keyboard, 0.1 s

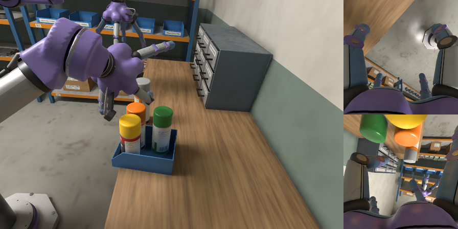R -80 263 536, 28 55 79, -69 -46 57, 90, tips 0 -57 178, 145 0 159, 0 53 178, -145 0 159. L -215 276 914, 0 100 0, 6 0 -100, 195, tips 0 110 179, 110 0 179, 0 -110 179, -110 0 179. Camera 1387, 6 58 81, 100 -10 0

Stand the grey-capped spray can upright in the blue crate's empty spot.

R> d1 f2 w20 k3 l2 z5
